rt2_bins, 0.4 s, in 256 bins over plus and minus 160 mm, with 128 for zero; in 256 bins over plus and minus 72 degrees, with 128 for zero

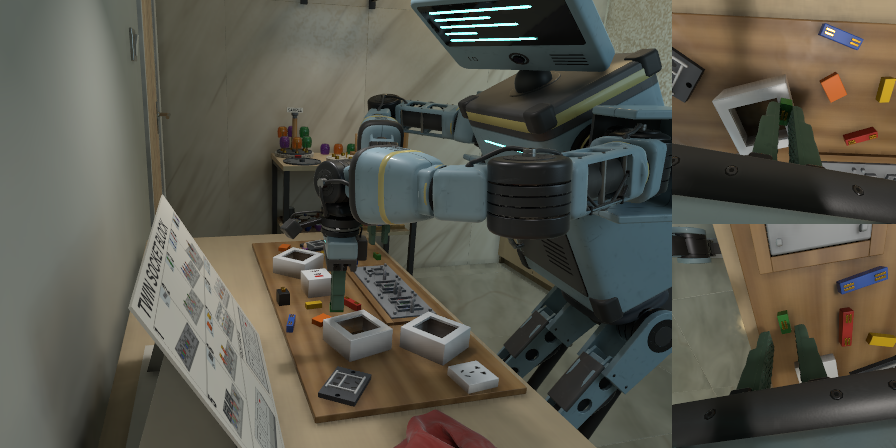R 363 -213 64, 0 0 -100, 98 18 0, 23. L 535 186 85, 1 1 -100, -8 -100 -1, 11. Base. Camera 685 1006 460, -17 -95 -28, -99 16 3

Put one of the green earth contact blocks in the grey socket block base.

0 128 128 128 128 128 128 201 65 88 129 128 128 137 238 128 128 128
